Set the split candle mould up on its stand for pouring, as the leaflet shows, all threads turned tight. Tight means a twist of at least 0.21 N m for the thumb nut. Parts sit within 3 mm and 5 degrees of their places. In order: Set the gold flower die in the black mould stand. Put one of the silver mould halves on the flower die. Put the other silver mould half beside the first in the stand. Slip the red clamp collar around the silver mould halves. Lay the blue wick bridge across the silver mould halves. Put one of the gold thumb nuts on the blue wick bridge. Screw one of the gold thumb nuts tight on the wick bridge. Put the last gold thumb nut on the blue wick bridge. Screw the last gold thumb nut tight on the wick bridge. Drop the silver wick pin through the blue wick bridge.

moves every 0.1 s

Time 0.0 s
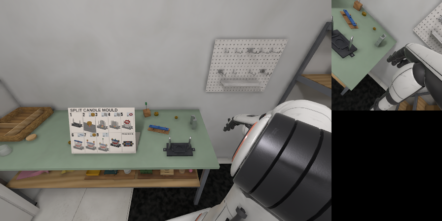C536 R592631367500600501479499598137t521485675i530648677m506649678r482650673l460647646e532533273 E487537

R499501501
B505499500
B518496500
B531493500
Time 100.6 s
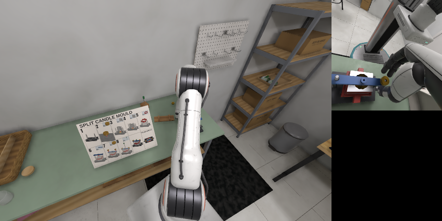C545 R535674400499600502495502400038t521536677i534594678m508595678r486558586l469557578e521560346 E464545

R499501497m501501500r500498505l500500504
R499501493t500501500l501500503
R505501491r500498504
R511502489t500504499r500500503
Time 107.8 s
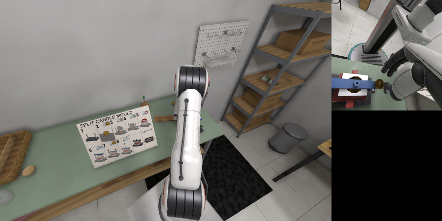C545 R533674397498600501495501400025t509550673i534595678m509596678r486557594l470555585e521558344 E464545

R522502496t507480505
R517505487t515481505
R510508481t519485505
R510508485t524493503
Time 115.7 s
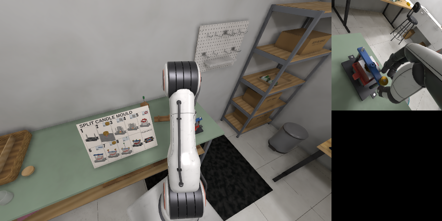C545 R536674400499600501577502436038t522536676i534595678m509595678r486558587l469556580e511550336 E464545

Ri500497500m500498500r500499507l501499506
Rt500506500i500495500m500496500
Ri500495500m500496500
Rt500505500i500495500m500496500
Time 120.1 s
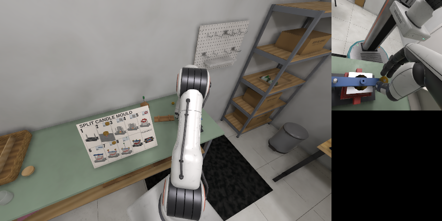C545 R535674400498600503497503400029t529540676i533587677m509593678r486558583l468558574e522560345 E464545

R501501502500451498500t485485502i500513501r500499506l502496506
R502501502500451498500t493495501i501506501r500500504l501498508
R501501503499450498500t499503500r500500503
R501501503499454498500t502507500l500501504
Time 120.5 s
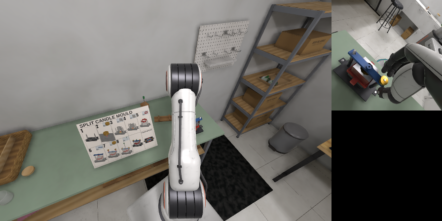C545 R535674400498600502565502424041t520533677i534596678m509595678r486557589l469556582e513553340 E464545

R500501502500471498500t502506500i500499500r500500503
R500501502r500500503l501500502
Rr500500503l501499501
hold
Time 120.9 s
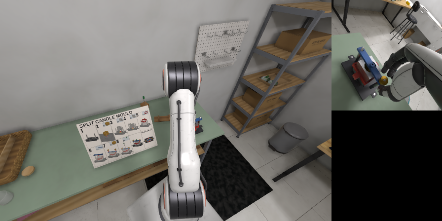C545 R536674400499600502576502435036t521538677i534595678m509595678r486557593l470556584e511550336 E464545

Rt500504500i500498500m500497500
Rt500506500i500495500m500495500
Rt500506500m500495500
Rt500502500i500495500m500495500
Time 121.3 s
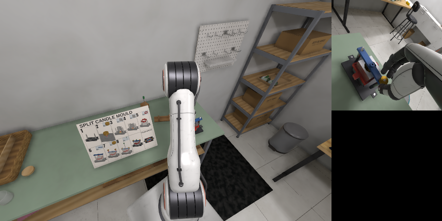C545 R535674400499600502576502435027t521542677i534590678m509590678r486557593l470555584e511550336 E464545

Rt500500499i500495500m500495500
Ri500495500m500495500
Ri500495500m500495500
Ri500495500m500495500
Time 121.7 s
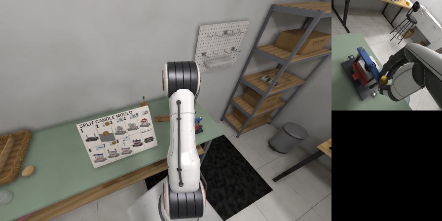C545 R536674400499600502576502435022t521541676i534584678m509584678r486557593l470555584e511550336 E464545

Ri500495500m500495500
Ri500495500m500498500
Rt501506499i499498499m500497498
Rt502516496i498494497m500493496r500500497l500501497
Rt502524493i498491496m499490495r500500496l501500496
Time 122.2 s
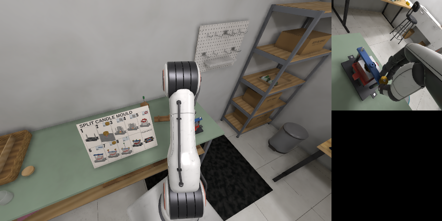C545 R536674400499600502576502435019t521542676i534582678m509582678r486557593l470556584e511550336 E464545

Rt502518495i498492497m499492496r500500496l501501496
R500501502500501500500t502518495m499491496r500500496l501501496
R500501502500511500500i498492497r500500496
R500501502500522501500r499501496l500501497
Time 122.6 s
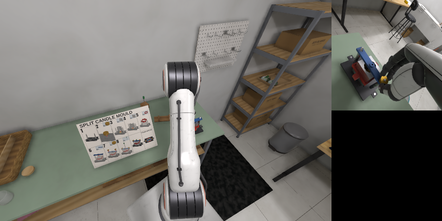C545 R535674401500600502572502431017t520543676i533582678m508581678r486557587l470557578e511551337 E464545

R500501501499527501500r499501496l500501497
R500501501499528501500r500501496l500501497
R500501501500528501500t508520495i498491497m500489495r500501496l500501497
R500501501500527501500t510523494i498490497m500488495r500501497l500501497
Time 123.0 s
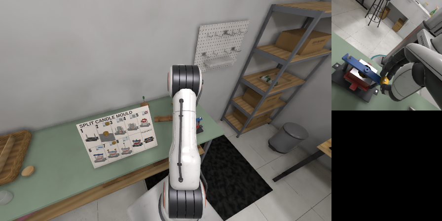C545 R535674400500600502538502407017t515544676i534581677m509582678r486558582l470558575e515557343 E464545

R500501502500527501500t511525493i498488496m499486494r499502498
R501501502500528501500t512525492r499502498
R502501501500528501500t513524493m499489495
R501501501500528501500t516524493r500502499
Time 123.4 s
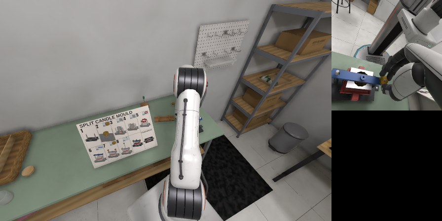C545 R535674400500600501497501400014t512545675i535580678m508580677r485560580l469559573e521560346 E464545

R501501501501528501500
R500502501501528502500
R500502501500528502500t515525492i496490496m499486494
R500502501500526501500
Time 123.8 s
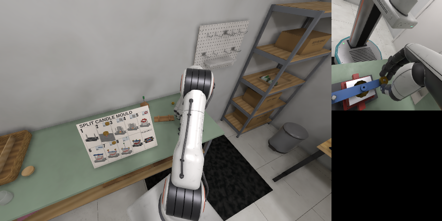C545 R534674400500600501457501410015t515544676i535580678m509581678r486561580l469559573e526561346 E464545

R502502501501517500500
Rt517526492i497487495m500491496
R503501500500502501500
Rt519526492
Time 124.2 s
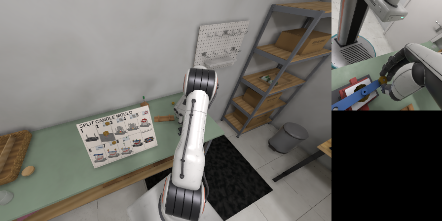C545 R534674400500600502445501417014t514545676i534581678m509578677r486561580l469559573e528561345 E464545

hold
Rt513519495i497490496m499493497
Rt505507499i499496499m500498499
Rt500499500i500501500m500501500
Rt501499500i500502500m500501500
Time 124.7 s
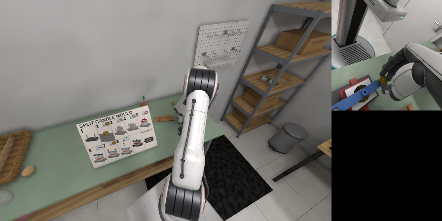C545 R534674400499600502444501417016t513543676i535581678m509579678r486561580l469559573e529560345 E464545

R503502501500497499500t501498500i500502500m500502500
R503502501501481499500t502498500i500503500m500502500
R502502500500463499500t503495500i500507500m501508500r500499502l500499502
R502502501500455499500t506491500i500511500m500513499r500500505l501498505
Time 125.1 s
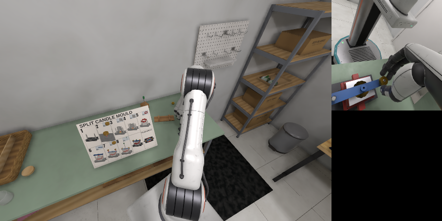C545 R535674400499600502469502405023t514540676i535585678m509583678r486561580l469559573e525560345 E464545

R502502503500455499500t507493500i499510500m500514499r500497508l500498504
R502502503499455498500t505498500m500508500r500499504l501498508
R501502502499454498500t502503501m500502501r500496506
R500501502500455498500t501504501r500498507l501499506
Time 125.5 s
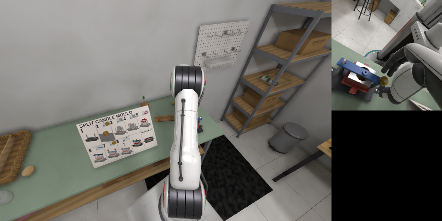C545 R535674400498600502537503407040t521535676i534595678m509596677r486558587l469556581e516556343 E464545

R501501503500455498500
R501501503500455498500r500500503
R500501503500455498500
R500501503500455498500
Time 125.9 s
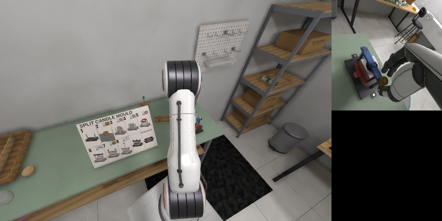C545 R536674401498600501587502451037t521537677i534595678m509595678r486557593l470555584e510548333 E464545

R500501503500454498500r500500501l500500501
R500501502501455499500
R499501502501458499500
R499501501501474499500
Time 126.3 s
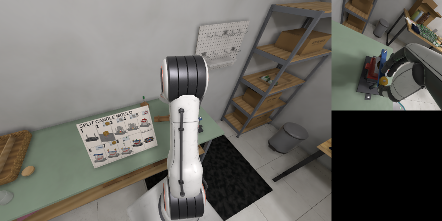C545 R536674401499600501599501516037t521537677i534595678m509595678r486557594l469555585e510539319 E464545

Rl501500500
R499502502500499500500
hold
hold
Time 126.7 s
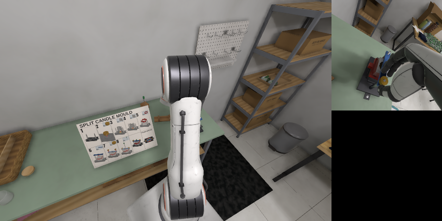C545 R536674401500600501597500523037t521537677i534595678m509595678r486557594l470555585e511538317 E464545

Rt500504500i500498500m500498500
Rt500506500i500496500m500495500
Ri500496500
Rt500501500i500496500m500495500
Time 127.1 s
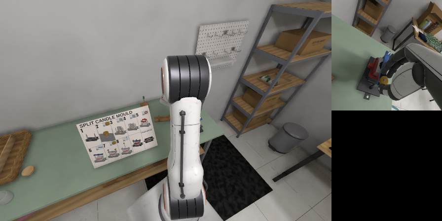C545 R536674401500600501597500523029t521541677i534591678m509590678r486557594l470555585e511538317 E464545

Ri500496500m500495500
Ri500496500m500495500
Ri500496500m500495500
Ri500496500m500495500
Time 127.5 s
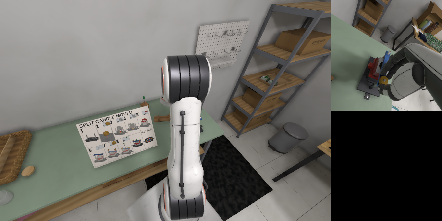C545 R536674401500600501597500523024t521541677i534587678m509584678r486557594l470555585e511538317 E464545

Ri500496500m500495500
Ri500495500m501500500
Ri500495500m500501499
Ri500495500
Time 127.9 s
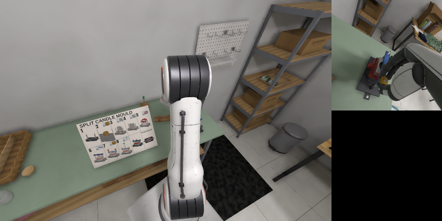C545 R536674401500600501597500523021t521540677i534582678m509584678r486557594l470555585e511538317 E464545

Rt500504500i500499500m500498500
Rt501513497i499496498m500494498r500501498l500500498
Rt502521495i498493497m499491497r500500496l501500496
Rt502521494i498492497m499491496r500500496
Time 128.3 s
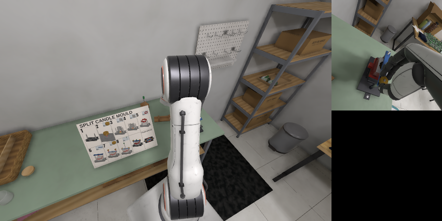C545 R536674401500600501597500523018t522543677i534581678m509583678r486557591l470556582e511538317 E464545

R501502501500502500500i498491497m499490496r500500496l501501496
R501502501500512500500t502521494i498490497r500500496l501501496
R501501502500522500500t502524493i498489496m500489496r500500496
R500502501500527500500t503526491i497488495m500489495r500501496l500501497
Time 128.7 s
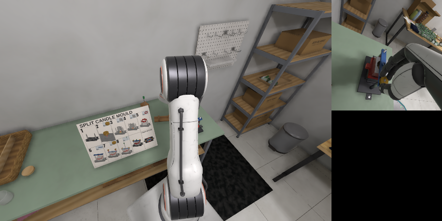C545 R536674401500600502600500501016t518544677i534580678m509582678r486557586l471557578e510540321 E464545

R500502501499528501500t506527491m500488494r499501496l500501497
R501502500499527501500t508524493i498490497m499488495r499501496l500501497
R501502499499528501500t510520495i498492497m499488495r499501496l500501497
R500502499499529501500t513522494i498492497m499486494l500501497
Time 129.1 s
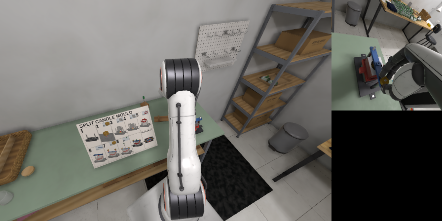C545 R536674401500600502592501461015t512545676i534578677m509584678r486558582l469558574e509545329 E464545

R500502499499527501500t516525492i497491496m499484493r500502498l500501498
R500501500499517501500t517527492i497489496
Rt517526492i496487495r500502499
R501501503500501500500t518526492m499488494r499502499
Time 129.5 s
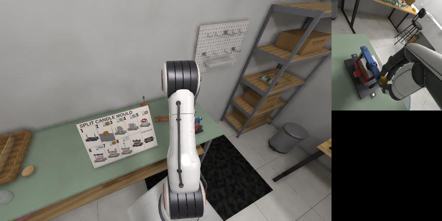C545 R535674400499600501583501444014t513545676i534581678m509580677r486560580l469559573e510549334 E464545

hold
Rt519526492
R501501503500502500500
R502501504500511501500t520527491i497485494
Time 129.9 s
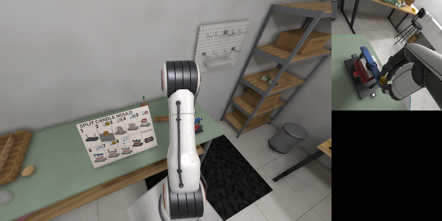C545 R535674400500600501581501442014t513545676i534581678m509580677r485561580l469559573e510549335 E464545

R502501504500519501500
R503501504500523500500t522527491
R503501503500524500500
R502502502500524501500
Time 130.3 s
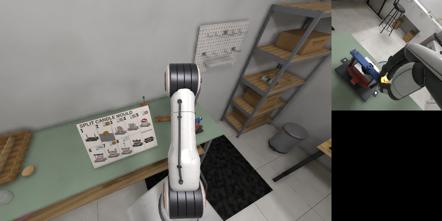C545 R536674401500600502558501419016t521544677i535579677m509582678r485561580l469559573e512553340 E464545

R502502501500524501500
R501502500500525501500t506525492m499485493
R499501501500523501500t490520493i497493497m499487494
R497501502500513501500i498494498m499487495
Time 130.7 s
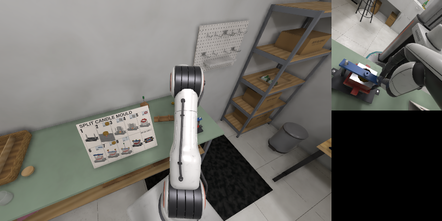C545 R536674400500600502528502404000t536557673i533574676m509582677r485561580l469559573e516557344 E464545

R497501502500505501500t488514495
hold
R496502502
Rt494512496
Rt493505499i499500499m500493496r500499502l501499502
Rt491491502i501509501m500504499r500499505l501499505
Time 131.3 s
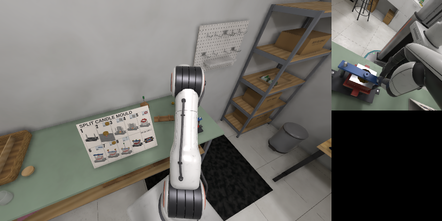C545 R536674400500600502526502404002t536557674i533576676m509583678r485560581l469559574e517558344 E464545

Rt489481503i502518502m500510499r500497512l502496508
Rt488480503i501514501m500512500l501497509
R497501501t486483502i500512501m500510501
Rt491493501m500504501r500500503
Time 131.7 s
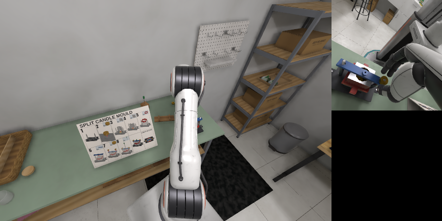C545 R535674400499600502526502404038t522535677i534593678m509596678r486557592l470555583e517558344 E464545

R500500502t497500500r500500502l500500502
Rt501503500
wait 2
R500500502t501498500i500503500m500503500
R500497502
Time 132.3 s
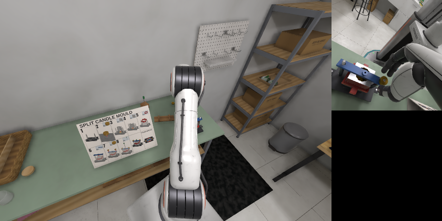C545 R535673400499600502526502404038t521537677i534596678m509596678r486557594l469555585e517557344 E464545

R500487502t500498500
R499480505500498500500
R496480520500491500500
R491487537499483500500
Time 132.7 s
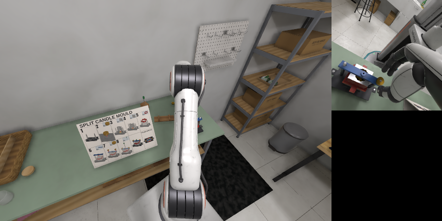C545 R534665404499600503532503405042t521535677i534598678m509598678r486557594l469555585e516556343 E464545

R488500551499472499500
R486512557499464499500
R485518559500460499500
R485520560501459499500
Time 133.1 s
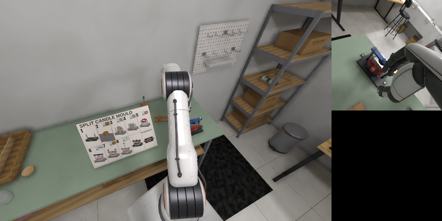C545 R529668426498600499573501432042t521535677i534598678m509598678r486557594l469555585e508567352 E464545

R485520560502459500500
R485521560502458500500
R486522559502458500500
R485523559503459500500
